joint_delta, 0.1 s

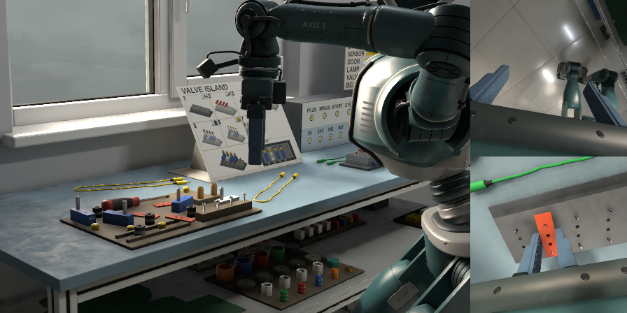R joints 98 132 -96 81 -96 89 -11, 32 -720 58, 0 -1 -100, -64 -77 1, 21. L joints -5 116 21 114 120 -93 30, 348 370 259, 0 0 -100, 0 -100 0, 110. Torso joints 298. Base. Camera 300 1456 475, 7 -98 -21, -100 -8 1

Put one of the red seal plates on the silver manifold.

R502500493499500494500479 B500500500
